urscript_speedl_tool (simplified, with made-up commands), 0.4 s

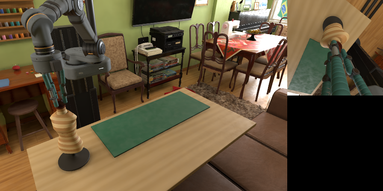R -347 388 648, 2 100 -2, -94 1 -34, 28. Base. Camera 1526, 0 49 87, 100 1 0

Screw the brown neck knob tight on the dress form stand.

speedl(in_tool([0.001, 0.000, -0.001, 0.01, -0.02, 0.44]), a=5)
rq_move(212)
set_base([0.000, 0.000, 0.000])
